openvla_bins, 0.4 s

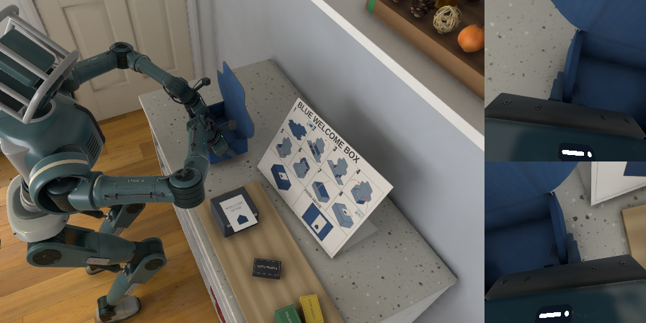R -36 -34 1392, 49 37 79, 41 70 -59, 9. L -121 -179 1517, 49 37 79, 41 70 -59, 9. Base. Camera 1093, 0 -64 -77

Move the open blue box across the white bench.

128 128 128 128 128 128 20 128 128 128 128 128 128 18 136 105 128
